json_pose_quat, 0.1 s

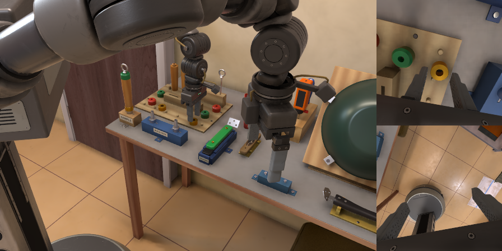R 543 -326 370, 0 0 -100, 0 -100 0, 110. L 521 324 37, 0 0 -100, -66 -75 0, 40. Base. Camera 337 -793 771, 12 81 -57, 99 -14 0
{"right": {"position": [0.543, -0.326, 0.370], "rotation": [0.000, -1.000, 0.000, 0.000], "gripper": 0.110}, "left": {"position": [0.521, 0.324, 0.037], "rotation": [0.001, -0.935, 0.354, 0.001], "gripper": 0.040}, "base": [0.000, 0.000, 0.000]}

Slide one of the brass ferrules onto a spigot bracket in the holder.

{"right": {"position": [0.543, -0.325, 0.369]}, "left": {"position": [0.520, 0.324, 0.020]}}
